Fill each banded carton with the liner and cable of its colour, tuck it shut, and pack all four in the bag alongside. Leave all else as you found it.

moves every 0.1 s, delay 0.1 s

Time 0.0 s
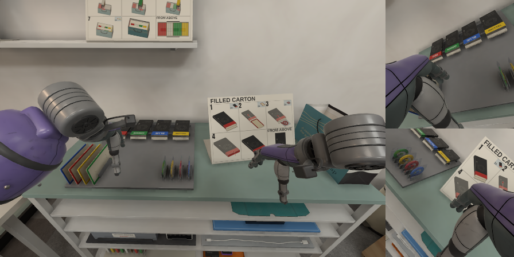C532 R551583318500600500470500595096t515488623i521606624m504606625r487607622e617502259 L448575333500600500530500405096t515512623i521394624m504394625r488393622e405555261 E482532

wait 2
Li501500500r500511501
Li502500500m501500500r500542494
Li502500500m502500500r502563467
Lr503549448
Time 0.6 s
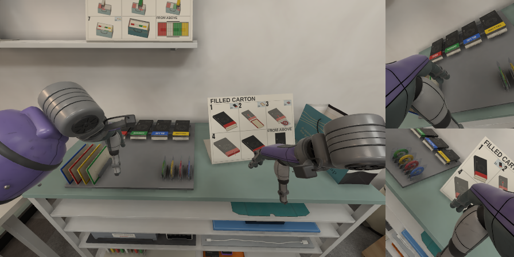C532 R551583318500600500470500595096t515488623i521606624m504606625r487607622e617502259 L448575333500600500530500405096t515512623i523395624m505394625r487425619e405555261 E482532

Lr502521457
Lr501502478
Lr500499492
hold
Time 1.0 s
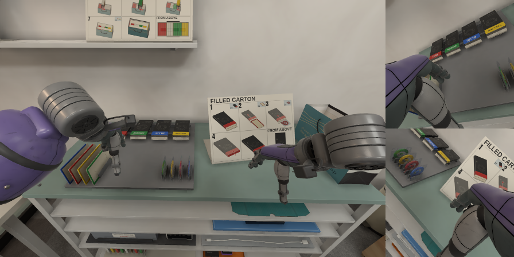C532 R551583318500600500470500595096t515488623i521606624m504606625r487607622e617502259 L448575333500600500530500405096t515512623i523394624m506394625r490460568e405555261 E482532

Lr500500499
Ri501500500r500489501
Ri502500500m501500500r500458494
Rm502500500r502437467
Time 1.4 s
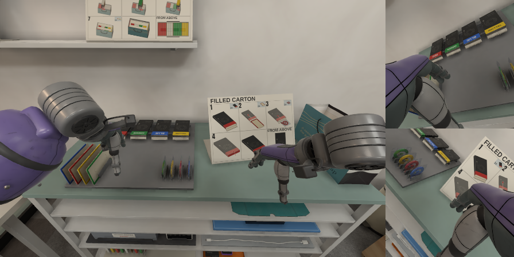C532 R551583318500600500470500595096t515488623i522605624m504606625r487598623e617502259 L448575333500600500530500405096t515512623i523394624m506394625r490460566e405555261 E482532

Rm502500500r503451448
Ri501500500r502480459
Rr501497481
Rr500499493
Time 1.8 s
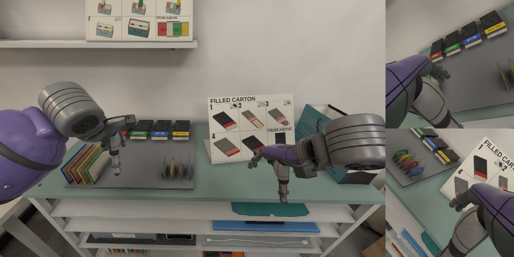C532 R551583318500600500470500595096t515488623i523605624m506606625r490540572e617502259 L448575333500600500530500405096t515512623i523394624m506394625r490460566e405555261 E482532

Rr500500495
E499510
E498533
E496557
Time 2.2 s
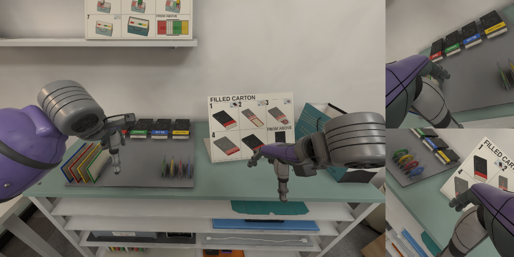C533 R551582319500600500469500595096t515488623i524605624m506606625r490540567e617502259 L448574333500600500531500405096t515512623i523394624m506394625r490460566e405554261 E482533

E495568
E496557
hold
hold
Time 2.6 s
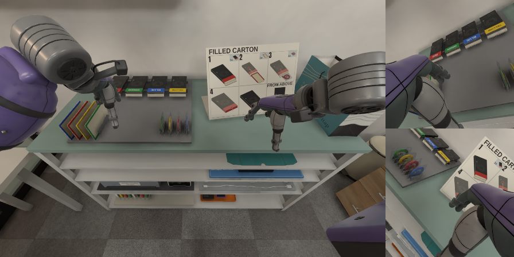C548 R549577322500600500468500595096t515488623i524605624m506606625r490540566e616496264 L446569335500600500532500405096t515512623i523394624m506394625r490460566e404549262 E481548

hold
hold
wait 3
B502501499
B506505496
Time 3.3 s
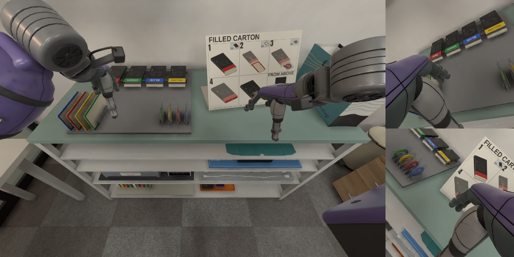C550 R549576323500600500468500595096t515488623i524605624m506606625r490540566e616496264 L446568335500600500532500405096t515512623i523394624m506394625r490460566e404548262 E481549

B512510493
B518515489
B523519485
B529523481
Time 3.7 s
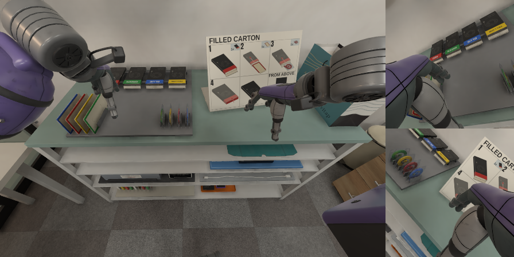C550 R549576323500600500468500595096t515488623i524605624m506606625r490540566e616496264 L446568335500600500532500405096t515512623i523394624m506394625r490460566e404548262 E481549

B534527479
B538530476
B540532475
B543534473
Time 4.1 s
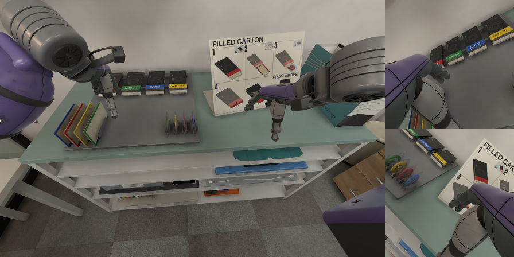C550 R549576323500600500468500595096t515488623i524605624m506606625r490540566e616496264 L446568335500600500532500405096t515512623i523394624m506394625r490460566e404548262 E481549

B546536471
B547537471
B547537471
B546537471
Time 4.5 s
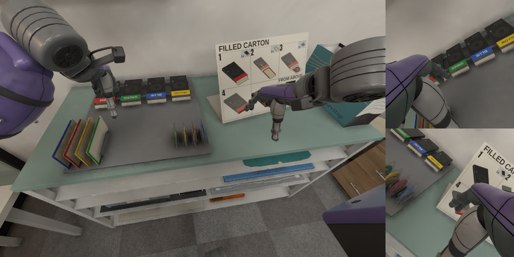C550 R549576323500600500468500595096t515488623i524605624m506606625r490540566e616496264 L446568335500600500532500405096t515512623i523394624m506394625r490460566e404548262 E481549

B544535472
B542533473
B539531475
B535528478
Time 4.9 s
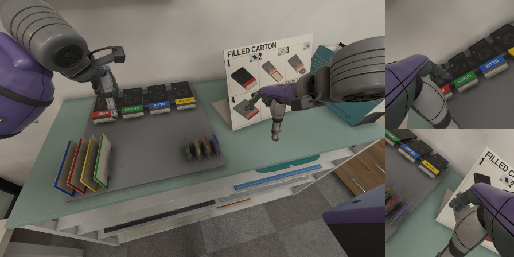C550 R549576323500600500468500595096t515488623i524605624m506606625r490540566e616496264 L446568335500600500532500405096t515512623i523394624m506394625r490460566e404548262 E481549

B531525480
B527521483
B521517487
B515512491
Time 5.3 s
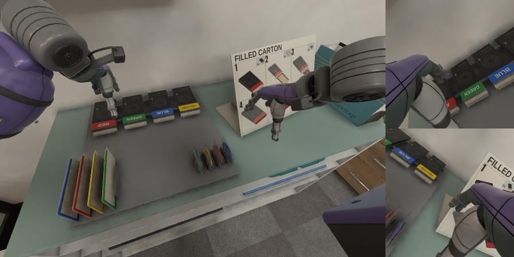C550 R549576323500600500468500595096t515488623i524605624m506606625r490540566e617496264 L446568335500600500532500405096t515512623i523394624m506394625r490460566e405548262 E481549

B509508494
hold
hold
hold
